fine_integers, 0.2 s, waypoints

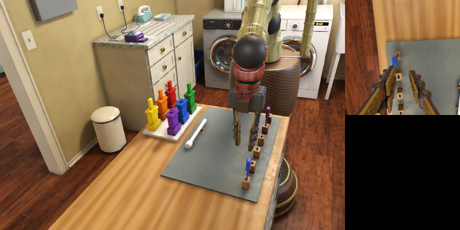R 804 19 180, -1 -1 -100, -9 -100 1, 28. Base. Camera 1490 108 708, -77 -36 -53, -36 93 -10
80394,1939,17987,31321,-1397,-165,2815,0,0,0

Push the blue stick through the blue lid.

82412,3370,16387,31300,-1503,1,2813,-5,21,1
